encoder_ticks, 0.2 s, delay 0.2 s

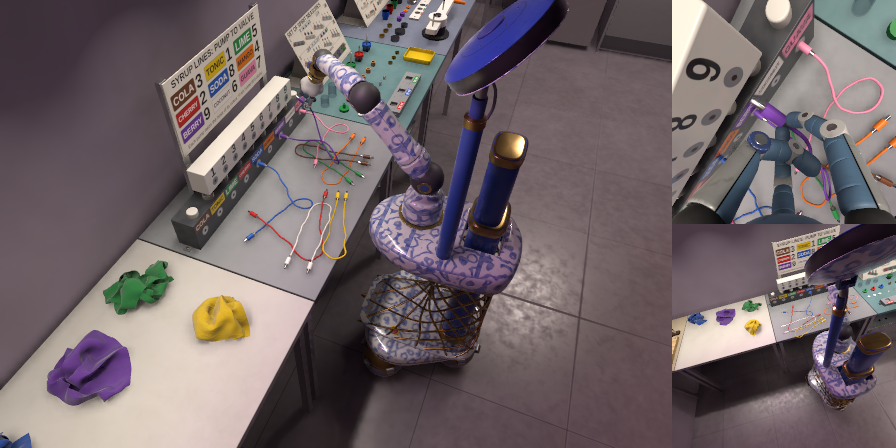R joints -7 38 -53 78 43 55 125, 628 -263 1046, 41 -16 -90, -91 -10 -40, 17, tips 0 28 102, 11 5 146, -9 3 146. Torso joints 497. Base. Camera -143 1226 2169, 27 -62 -74, -92 -39 -1
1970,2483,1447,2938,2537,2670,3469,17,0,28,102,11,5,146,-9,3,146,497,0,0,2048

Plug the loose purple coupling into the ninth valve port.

2006,2526,1464,2867,2548,2692,3477,2,0,28,102,2,3,142,0,1,142,497,0,0,2048
